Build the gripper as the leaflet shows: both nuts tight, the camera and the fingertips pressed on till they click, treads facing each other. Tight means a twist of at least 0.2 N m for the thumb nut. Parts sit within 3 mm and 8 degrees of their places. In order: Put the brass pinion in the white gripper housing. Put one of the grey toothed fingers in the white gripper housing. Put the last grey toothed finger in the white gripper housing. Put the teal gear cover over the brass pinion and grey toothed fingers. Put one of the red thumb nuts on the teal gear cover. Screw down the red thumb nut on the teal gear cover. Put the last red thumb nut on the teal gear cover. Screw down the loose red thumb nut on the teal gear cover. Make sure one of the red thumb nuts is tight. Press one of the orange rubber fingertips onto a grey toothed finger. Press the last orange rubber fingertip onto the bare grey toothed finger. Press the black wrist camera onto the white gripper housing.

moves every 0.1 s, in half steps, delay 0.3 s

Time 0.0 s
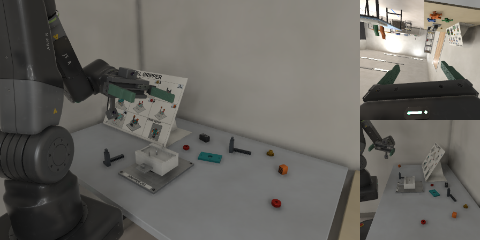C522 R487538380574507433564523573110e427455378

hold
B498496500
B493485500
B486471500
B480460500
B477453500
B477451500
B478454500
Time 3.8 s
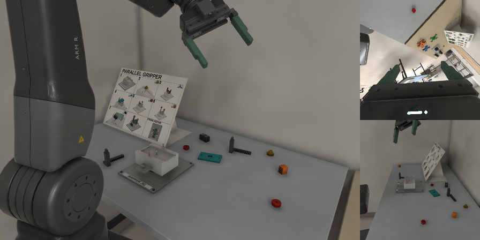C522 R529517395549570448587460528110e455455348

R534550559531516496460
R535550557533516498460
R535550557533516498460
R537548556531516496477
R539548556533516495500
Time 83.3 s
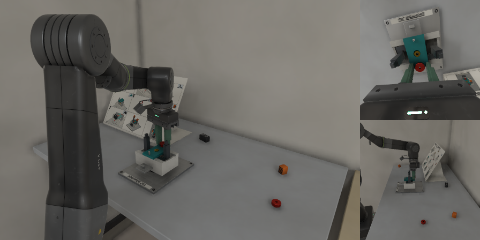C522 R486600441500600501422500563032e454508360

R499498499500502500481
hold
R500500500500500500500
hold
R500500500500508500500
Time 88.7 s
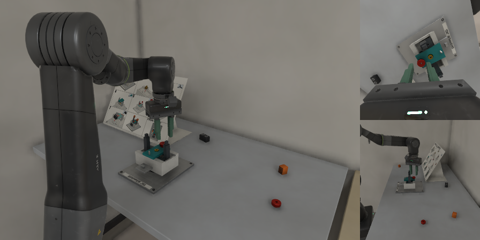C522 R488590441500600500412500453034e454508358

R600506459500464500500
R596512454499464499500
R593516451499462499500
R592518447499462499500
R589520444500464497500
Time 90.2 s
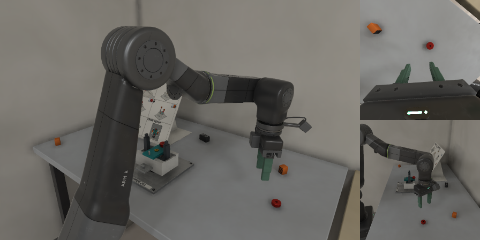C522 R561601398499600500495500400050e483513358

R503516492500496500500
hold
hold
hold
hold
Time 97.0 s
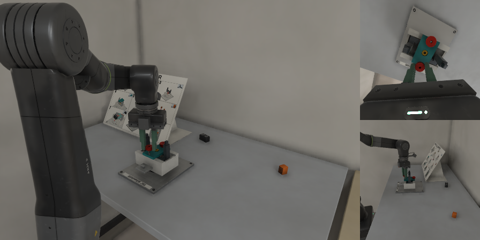C522 R475596428500600501599500484024e450505344

R500510497
R501508499
R500504500
hold
hold
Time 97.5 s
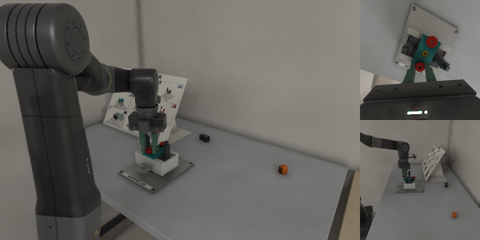C522 R475599428500600501599500484024e450505345

R501500499500544500500
R501500499500590500500
R501500499500604500500
R501500499500606500500
R501500499500608500500
R501500499500606500500
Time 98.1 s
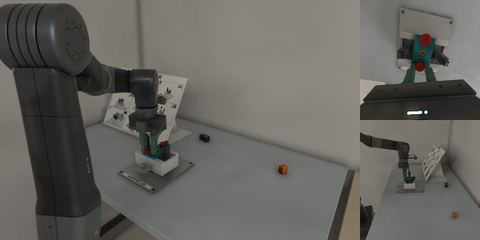C522 R475599428500600501588500452024e450505346

R501500499500606500500
R501500499500608500500
R501500499501608501500
R501500499503606500500
R503500497500606500500
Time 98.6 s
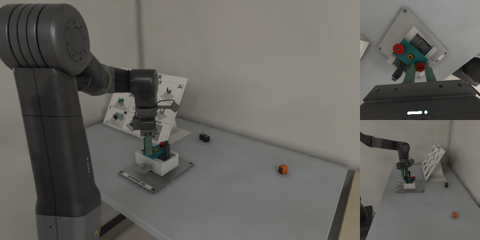C522 R475599428500600500505500400024e450506346

R503500497500606500500
R503500497501606499500
R501500499500600500514
R501500499500562500508
R500500497501522499500
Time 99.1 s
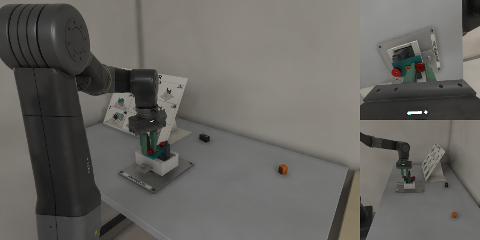C522 R475599428500600500418500443024e450506346

R500500497
hold
hold
R500500500500452500500
R500500500500406500500
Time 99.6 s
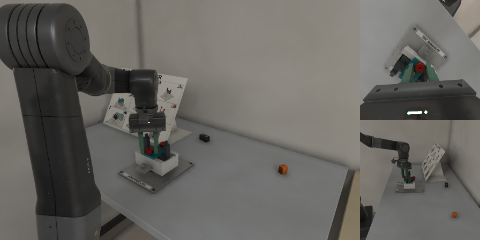C522 R475599428501600501401501488032e450505346

R501498499500394500500
R501498499499392499500
R500500500499392499500
R499500499500392500500
R499498499500392500500
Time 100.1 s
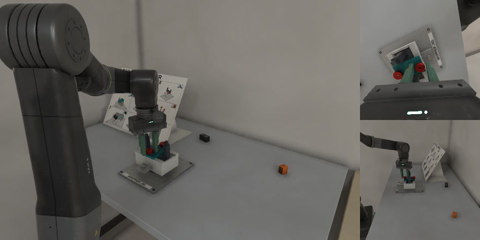C522 R475599428500600501422501437032e450505345

R500498500499392499500
R500500500499392499500
R501500499499392501500
R501500499499390501500
R500500500500390500500
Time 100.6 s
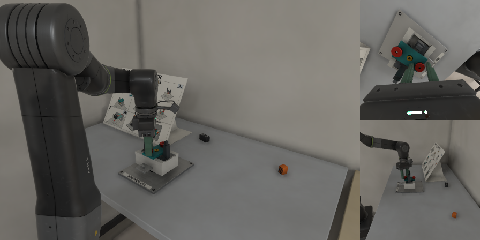C522 R475599428501600501525500403032e450505346

R499500499499392499500
R500498497499392499500
R500498497500392500500
R500500500500392500500
R500500500500392500500
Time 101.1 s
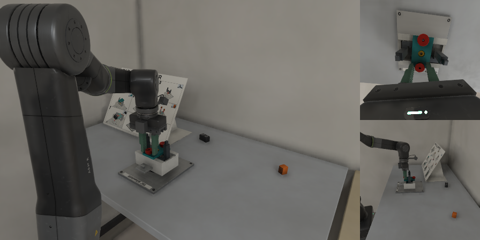C522 R475599428500600500593500464032e450506346

R500500500500392500500
R500498497500392500500
R500500497499392499500
R500500500499392499500
R500500500500392500500
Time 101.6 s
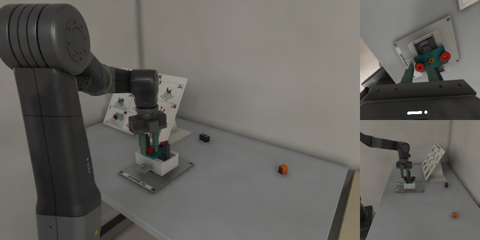C522 R475599428500600500578500562032e450506346

R500498500500392500500
R500498497500392500500
R499500499500392500500
R500500500500392500500
R500500500500392500500
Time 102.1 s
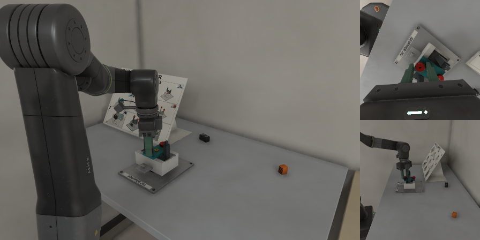C522 R475599428500600500475500597032e450506346

R501498499500400500500
R501498499500438500500
R500500500500478500500
R499500499
R499500499500500500481
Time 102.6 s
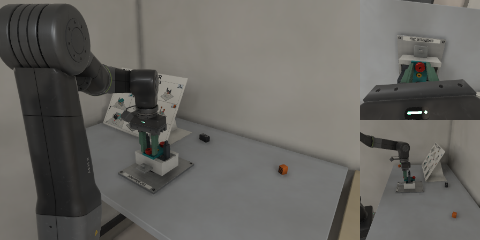C522 R475599428500600500408500539032e450506346

hold
hold
R501498499
hold
hold
hold
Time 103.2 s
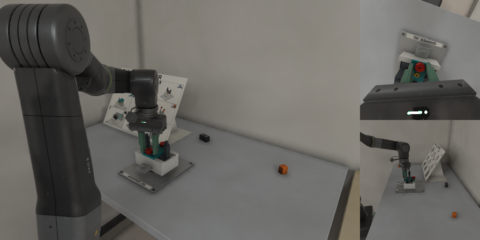C522 R475599428500600500405500530032e450506346

hold
R501500499501508499500
R501500499501548499500
R501500499500588500500
R501500499500604500500
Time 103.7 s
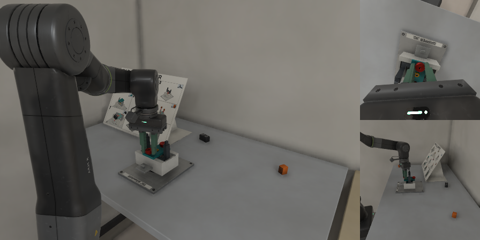C522 R475599428500600500405500531024e450506346

R501500499500608500500
R501500499500610500500
R501500499500608500500
R501500499500608500500
R501500499500608500500
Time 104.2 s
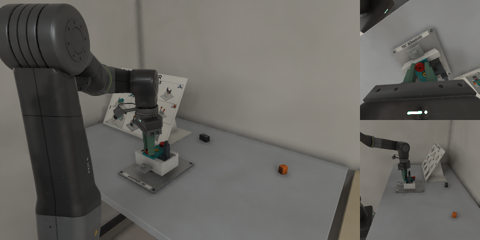C522 R475599428500600500462500592024e450506346

R501500499500608500500
R501500499501608499500
R501500499501608499500
R501500499503608500500
R501500499503608500500
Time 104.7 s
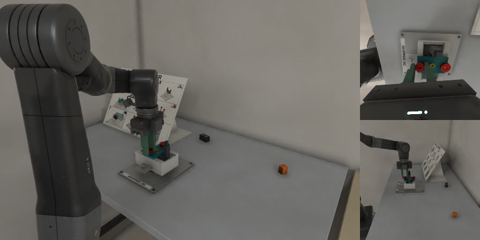C522 R475599428500600500561500580024e450506346

R501500499500610500500
R501500499500610500500
R501500499501608499500
R501500499500608500500
R501500499500608500500
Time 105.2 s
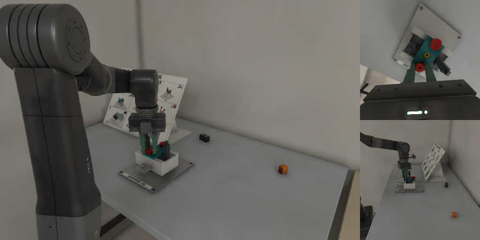C522 R475599428500600500597500477024e450506346

R501500499501608499500
R501500499501608499500
R501500499500608500500
R501500499501608501500
R501500499501608499500
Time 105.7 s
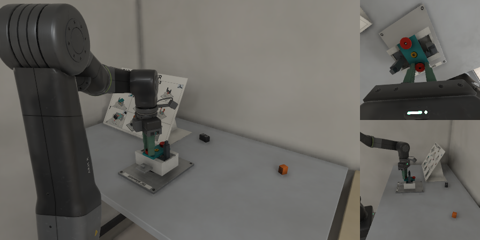C522 R475599428501600500529500404024e450506346

R501500499501608499500
R501500499503608500500
R501500499503608500500
R501500499501608499500
R501500499500600500515
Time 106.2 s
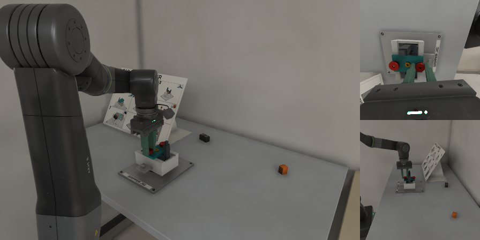C522 R475599428500600500440500420024e450506346

R501500499500562500508
R501500499501522499500
hold
hold
hold
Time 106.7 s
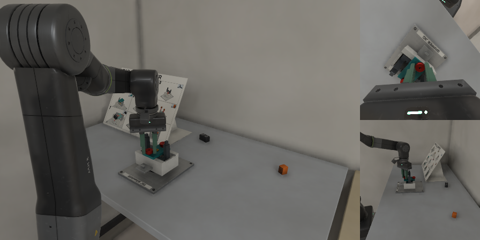C522 R475599428500600500401500487025e450506346

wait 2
R500498500500454500500
R500498500500406500500
R499500499499392499500
R499500499499392499500
R500500500500392500500
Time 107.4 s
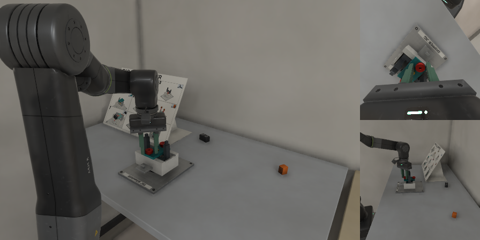C522 R475599428500600501407501463032e450505346

R501500499500392500500
R501498499500392500500
R500498500499392499500
R499500499499392499500
R499500499499392501500
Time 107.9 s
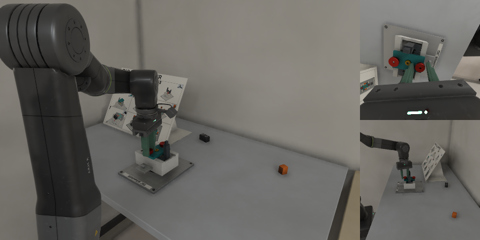C522 R475599428501600501475501403032e450505346

R501498499499392501500
R501500499499392499500
R499500499499392499500
R499500499500392500500
R500500500500392500500
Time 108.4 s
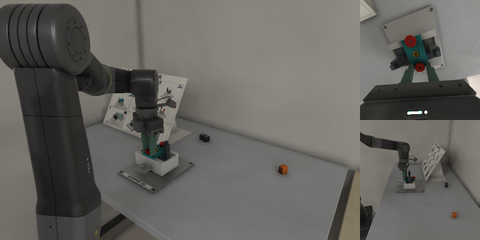C522 R475599428500600500571500429032e450506346

R501498499500392500500
R500498500500392500500
R500500500500392500500
R500500500499392499500
R500500497499392499500
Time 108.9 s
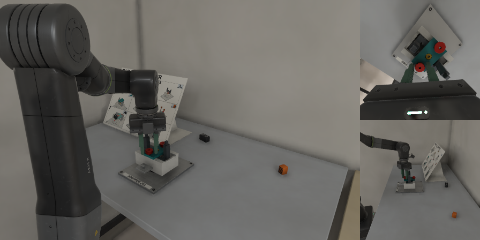C522 R475599428500600500594500535032e450506346

R500498497500392500500
R501498499500392500500
R500500500500392500500
R500500500500392500500
R499500499500392500500
